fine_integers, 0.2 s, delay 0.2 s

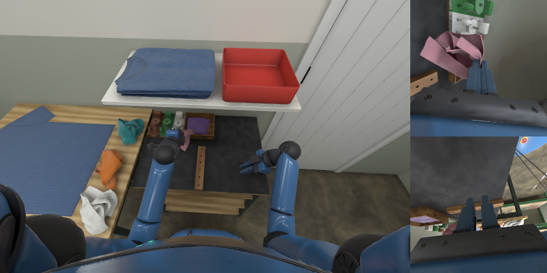R 430 -157 89, 0 60 -80, -100 0 0, 15. L 569 156 169, 85 -1 -53, 53 -1 85, 4. Head 3 54. Camera 103 4 794, 58 3 -81, 5 -100 0
42980,-15729,8947,-18475,18501,6205,1542,56852,15575,16929,16118,15944,8916,363,511,9500

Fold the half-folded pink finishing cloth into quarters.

42980,-15722,8950,-18475,18502,6204,1542,55780,16807,15869,17289,15773,8010,0,534,9492
